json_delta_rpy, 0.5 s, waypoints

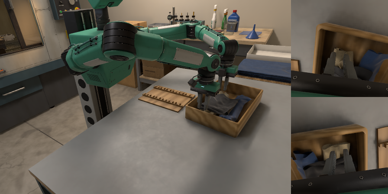R 637 -93 59, -1 -1 -100, -98 20 1, 18. L 684 130 61, 1 0 -100, 98 -19 1, 18. Base. Camera 784 -839 514, -45 76 -48, 88 48 -6

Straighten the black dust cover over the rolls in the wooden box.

{"right": {"position": {"x": 5.6, "y": -6.5, "z": 48.2}, "rotation": {"roll": -0.3, "pitch": -0.4, "yaw": 0.1}}, "left": {"position": {"x": 7.4, "y": 4.3, "z": 49.3}, "rotation": {"roll": -0.1, "pitch": 0.1, "yaw": 0.0}}, "base": {"forward": 0.2, "left": 0.4, "turn_left": 0.0}}
